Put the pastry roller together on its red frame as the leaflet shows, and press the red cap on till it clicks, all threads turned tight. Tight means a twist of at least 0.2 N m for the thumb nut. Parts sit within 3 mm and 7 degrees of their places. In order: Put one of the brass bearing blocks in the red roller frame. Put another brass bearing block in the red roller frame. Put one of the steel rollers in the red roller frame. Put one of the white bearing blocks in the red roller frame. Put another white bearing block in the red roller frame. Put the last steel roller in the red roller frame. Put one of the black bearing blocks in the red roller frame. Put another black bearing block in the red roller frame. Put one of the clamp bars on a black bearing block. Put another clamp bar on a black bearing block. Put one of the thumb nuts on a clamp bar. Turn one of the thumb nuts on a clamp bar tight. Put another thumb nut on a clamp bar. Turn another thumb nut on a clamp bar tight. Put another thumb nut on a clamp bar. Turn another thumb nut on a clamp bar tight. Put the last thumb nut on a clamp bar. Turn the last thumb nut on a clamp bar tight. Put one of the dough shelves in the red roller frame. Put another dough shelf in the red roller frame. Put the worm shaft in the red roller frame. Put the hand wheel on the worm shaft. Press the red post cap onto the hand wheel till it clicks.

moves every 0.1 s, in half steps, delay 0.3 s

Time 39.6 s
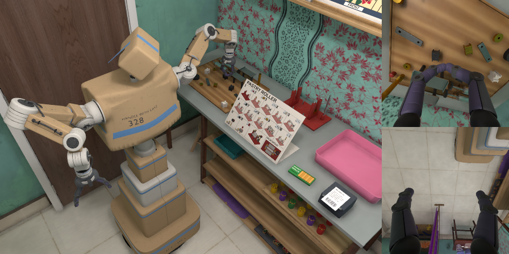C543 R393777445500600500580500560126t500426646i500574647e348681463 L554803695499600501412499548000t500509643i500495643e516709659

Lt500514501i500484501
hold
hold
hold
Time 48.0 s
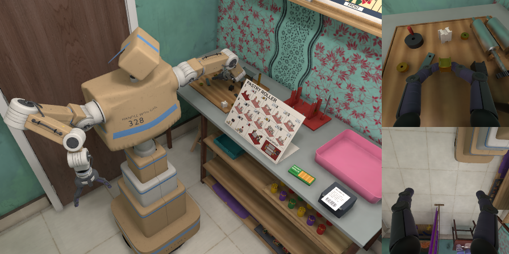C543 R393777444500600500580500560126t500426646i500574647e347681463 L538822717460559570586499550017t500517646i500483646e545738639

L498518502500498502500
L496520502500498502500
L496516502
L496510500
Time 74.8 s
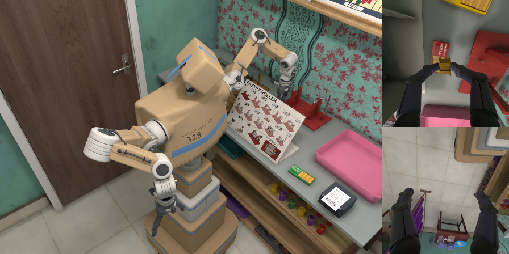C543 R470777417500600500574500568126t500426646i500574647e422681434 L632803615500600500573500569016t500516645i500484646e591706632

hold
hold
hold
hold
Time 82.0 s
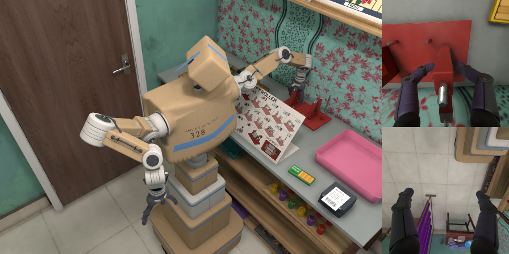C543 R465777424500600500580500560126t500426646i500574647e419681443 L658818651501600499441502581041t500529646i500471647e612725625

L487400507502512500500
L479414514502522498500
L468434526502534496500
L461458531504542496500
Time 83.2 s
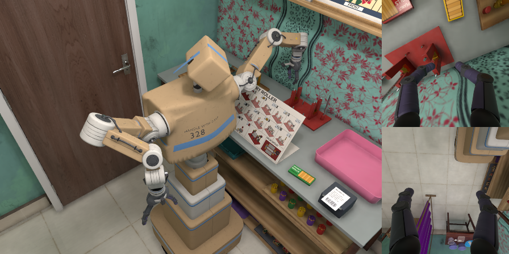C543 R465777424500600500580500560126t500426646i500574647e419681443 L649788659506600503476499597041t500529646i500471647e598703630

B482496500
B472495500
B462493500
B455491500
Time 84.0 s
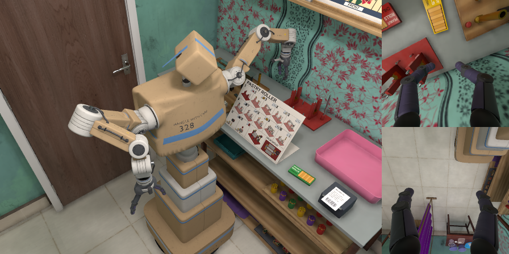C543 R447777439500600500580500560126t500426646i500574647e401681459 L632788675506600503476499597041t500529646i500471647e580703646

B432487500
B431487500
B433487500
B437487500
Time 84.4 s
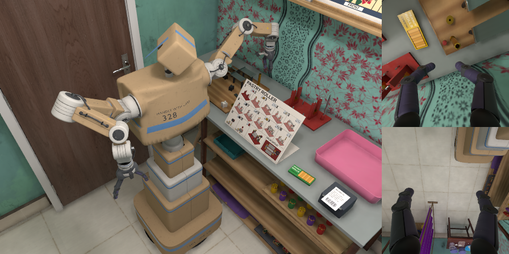C543 R426777458500600500580500560126t500426646i500574647e380681477 L611788694506600503476499597041t500529646i500471647e559703665

B440488500
B445489500
B454491500
B462492500
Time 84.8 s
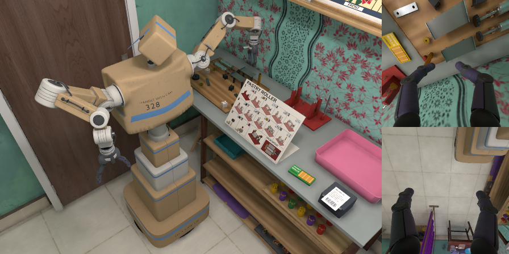C543 R405777477500600500580500560126t500426646i500574647e360681496 L590788712506600503476499597041t500529646i500471647e539703683

B470494500
B480496500
B490498500
hold
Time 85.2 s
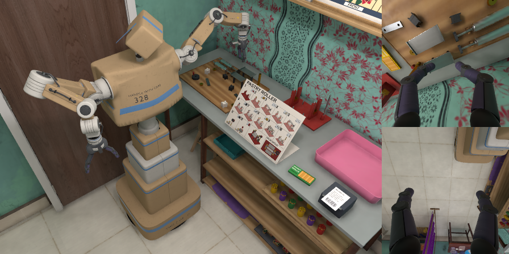C543 R393777488500600500580500560126t500426646i500574647e349681505 L578788723506600502476499597041t500529646i500471647e528703693

hold
hold
hold
hold
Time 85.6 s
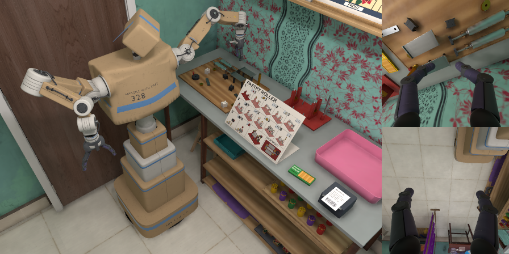C543 R390777490500600500580500560126t500426646i500574647e345681509 L575788726506600503476499597041t500529646i500471647e524703697

L483506513502514498500
L470516526506534496500
L451530542510556495500
L433540557514572495500
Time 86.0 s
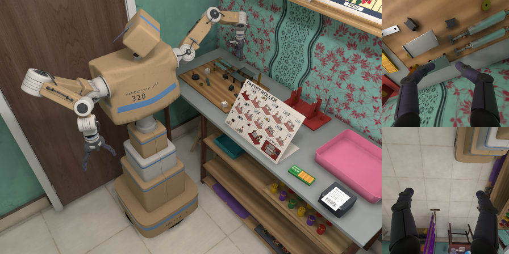C543 R390777490500600500580500560126t500426646i500574647e345681509 L574789727506600503480498598041t500529646i500471647e522703697

L425546566518582495500
L422548568520586496500
L429544561520580498500
L440540553520568500500
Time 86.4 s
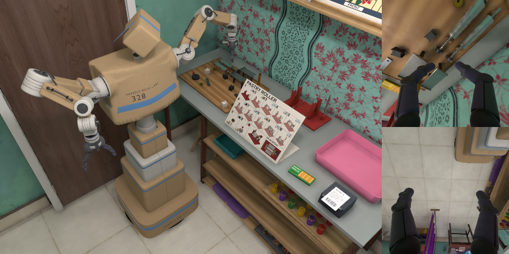C543 R390777490500600500580500560126t500426646i500574647e345681509 L562798738512599509530488595041t500529646i500471647e511703703

L455534539516550499500
L468528526512534499500
L481524515508520499500
L491520507504508500500
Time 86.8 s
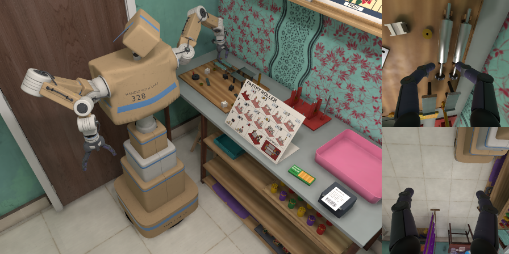C543 R390777491500600500580500560126t500426646i500574647e345681509 L549807750519597513571477566041t500529646i500471647e503705707

L498514502
L498510500
L498508498
L498506498
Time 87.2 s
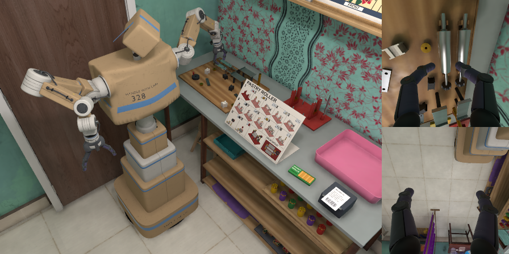C543 R390777491500600500580500560126t500426646i500574647e345681509 L547812752520597515577475558041t500529646i500471647e502709708

hold
hold
hold
B499504500
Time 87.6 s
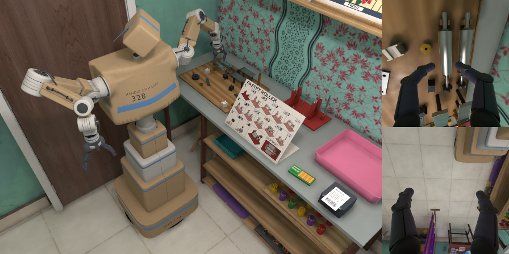C543 R390777491500600500580500560126t500426646i500574647e345681509 L547814752520597515577475558041t500529646i500471647e502710708

B499515501
B499528501
B498537502
B498537502
B499531501
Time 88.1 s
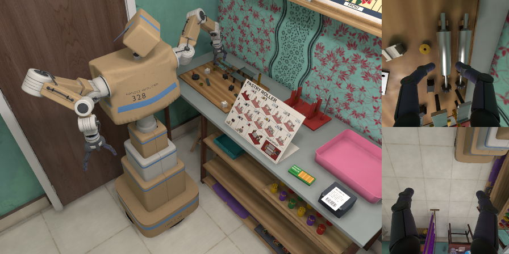C543 R393778492500600500580499560126t500426646i500574647e350681513 L549813754521597516577474559041t500529646i500471647e507710713

B499518501
hold
L492490495
hold
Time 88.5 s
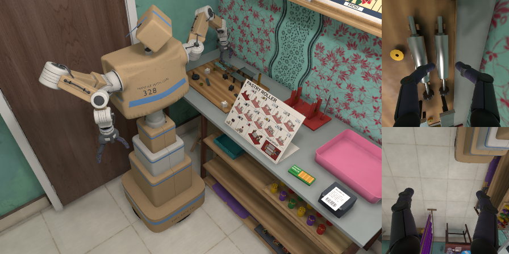C543 R406777503499600500580501560126t500426646i500574647e360681521 L561815765520597515577475559041t500529646i500471647e516709721

hold
hold
hold
hold
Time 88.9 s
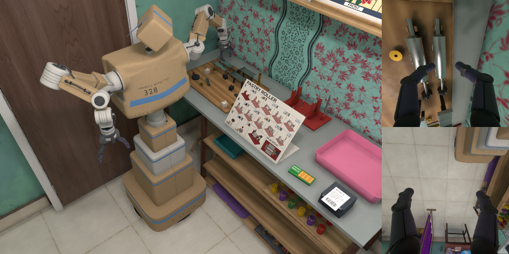C543 R405777502500600500580500560126t500426646i500574647e360681521 L560813765520597515577474559041t500529646i500471647e516710721

L496494500
L496484502
L492476505
L479474516
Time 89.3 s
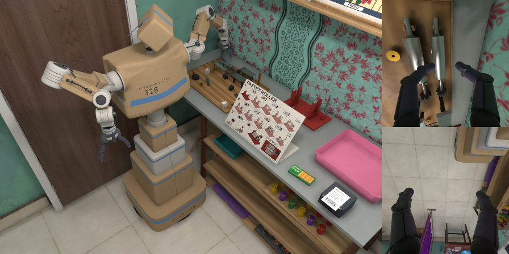C543 R406777503500600500580500560126t500426646i500574647e360681521 L561814765520597515577475559041t500529646i500471647e516710721

L466480527
L459488533
L464496527500502500500
L477506516
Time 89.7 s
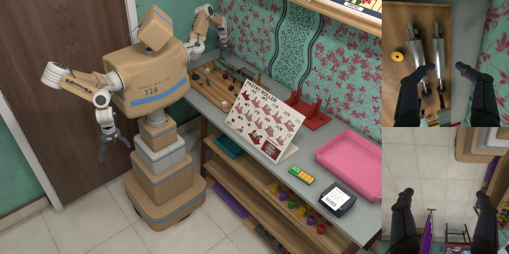C543 R406777503500600500580500560126t500426646i500574647e360681521 L559811767520597515577475559041t500529646i500471647e514708721

L487514509
L496516502
L498512500
L498508500
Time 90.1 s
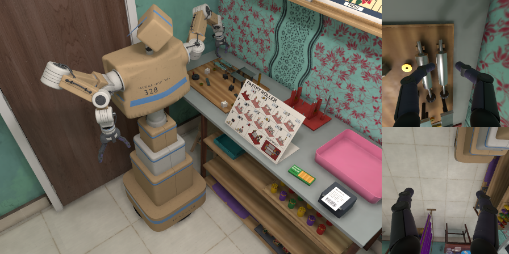C543 R405777503500600500580500560126t500426646i500574647e360681521 L551810773520597515577475558041t500529646i500471647e511709722

L498504500
hold
hold
L500498498
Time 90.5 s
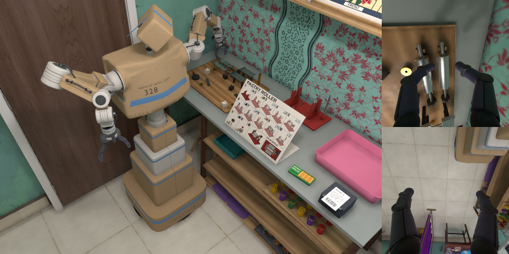C543 R406777503500600500580500560126t500426646i500574647e360681521 L551813773520597515577475558041t500529646i500471647e511712723

hold
hold
hold
hold
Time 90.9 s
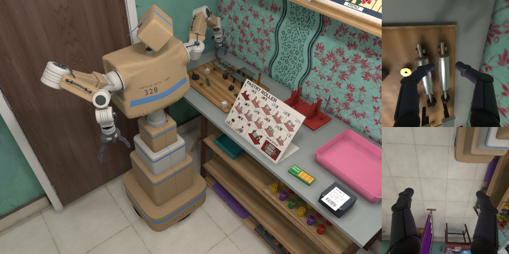C543 R406777503500600500580500560126t500426646i500574647e360681521 L551814773520597515577475558041t500529646i500471647e511712723

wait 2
L507488489
L514480473
L519478460
L522480454
L522486456
L519494463
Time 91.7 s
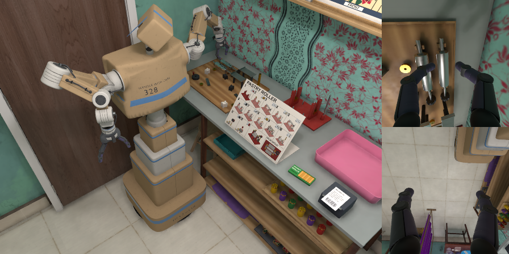C543 R406777503500600500580500560126t500426646i500574647e360681521 L553812770520597515577475558041t500529646i500471647e512709722

L512504477
L503512490
L498514496
L498512498
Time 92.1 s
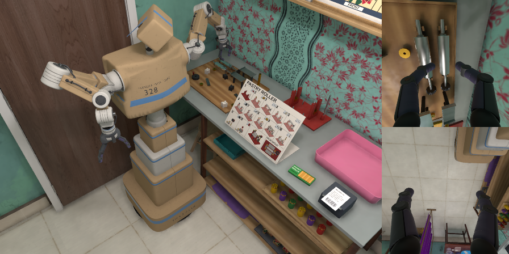C543 R406777503500600500580500560126t500426646i500574647e360681521 L558810761520597516577475558041t500529646i500471647e513704720

L500508500
L500504500
hold
hold
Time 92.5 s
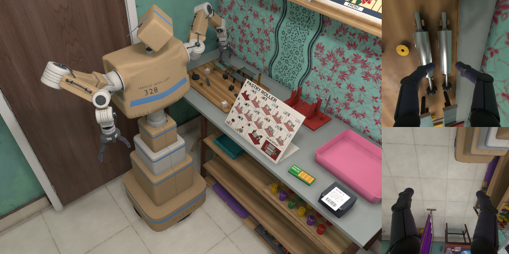C543 R406777503500600500580500560126t500426646i500574647e360681521 L558813760520597515577475558041t500529646i500471647e514706721

L498498500
hold
L498500500
L502514502500500498500
L505530506
L509538507
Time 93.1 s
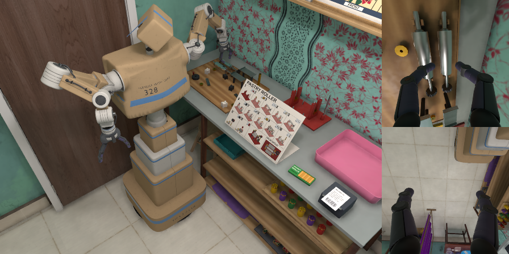C543 R406777503500600500580500560126t500426646i500574647e360681521 L558814760520597515577475558041t500529646i500471647e514707721

L507538507502500500500
L504530504
L500528500
L500526500i500489502
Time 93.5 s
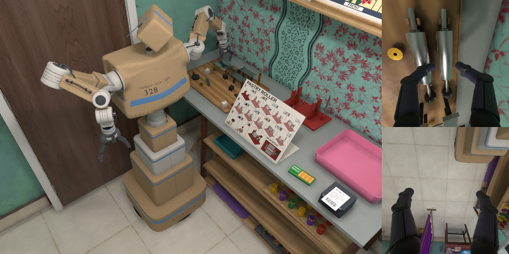C543 R406777503500600500580500560126t500426646i500574647e360681521 L560820761521597515577474558041t500529646i500471647e515712722

L500524500i500485503
Li500483503
Li500480504
Li500478504
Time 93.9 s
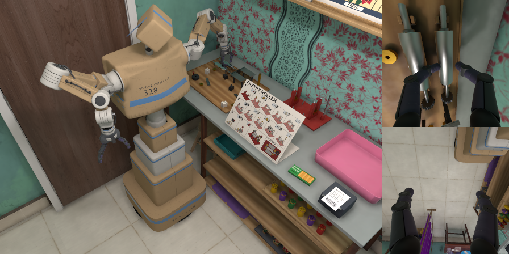C543 R405777502500600500580500560126t500426646i500574647e360681521 L561823762520597515577475558030t500529646i500483644e518716722

Li500476504
L498520500i500474504
L496506498i500473504
L493488493i500471504
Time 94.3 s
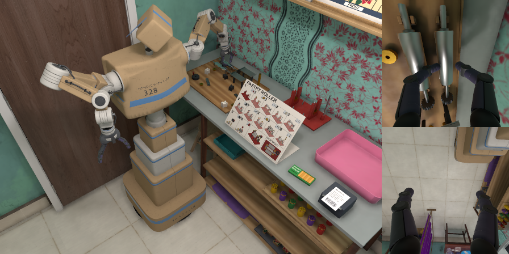C543 R405777502500600500580500560126t500426646i500574647e360681521 L561823762519597515577476558030t500529646i500482644e519716722

L487474491i500471503
L483464489i500474501
L485466491
L489474493i500486499
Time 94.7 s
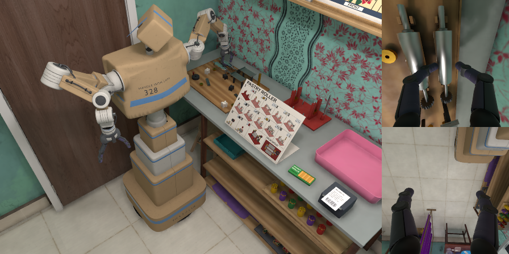C543 R406777503500600500580500560126t500426646i500574647e360681521 L561821762520597515577475558041t500529646i500472648e517712722

L494482496i500494499
L496486498i500509499
Li500517499
Li500516499
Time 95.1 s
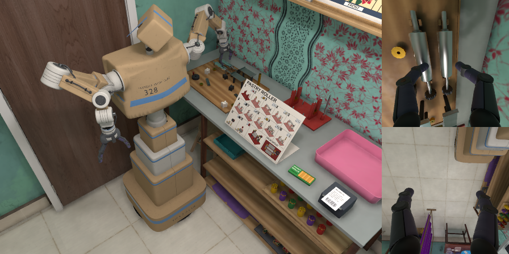C543 R405777502500600500580500560126t500426646i500574647e360681521 L558815761521597516577474558060t500529646i500453648e514708721

Li500511499
hold
L498494500
L500484500
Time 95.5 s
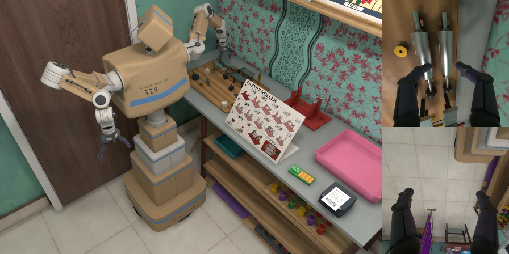C543 R406777503500600500580500560126t500426646i500574647e360681521 L558814760521597516577474558045t500529646i500468647e514707721

L500474500
L500478500
L500488500
L500502500
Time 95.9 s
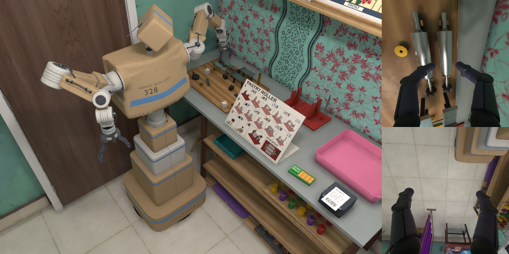C543 R406777503500600500580500560126t500426646i500574647e360681521 L558813760521597516577474558041t500529646i500471646e514706721

L500510500
L500512500
L498510500
L498508500
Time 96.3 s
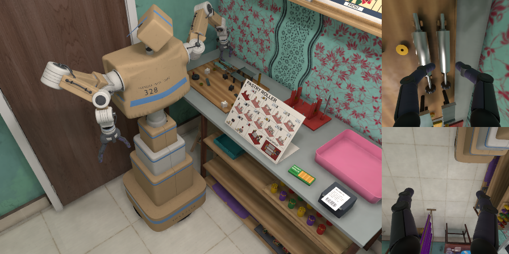C543 R406777503500600500580500560126t500426646i500574647e360681521 L559811760521597516577474558041t500529646i500471646e514704720

L498504500
hold
hold
L502516500
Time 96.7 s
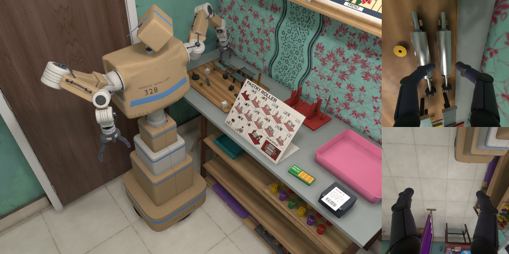C543 R406777503500600500580500560126t500426646i500574647e360681521 L559814761521597516577474558041t500529646i500471646e514707721

L504532502
L507538507
L507538507
L506530504500500500500
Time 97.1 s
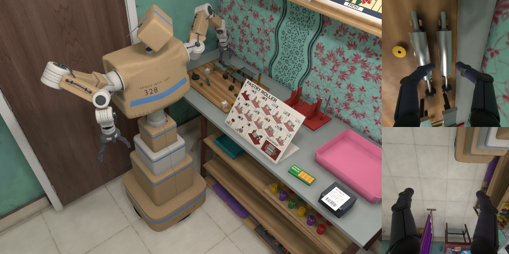C543 R405777503500600500580500560126t500426646i500574647e360681521 L559817761521597516577474558041t500529646i500471646e515710722

L500526500i500493502
L500524500i500488503
L502526500i500486503
L502526500i500483504
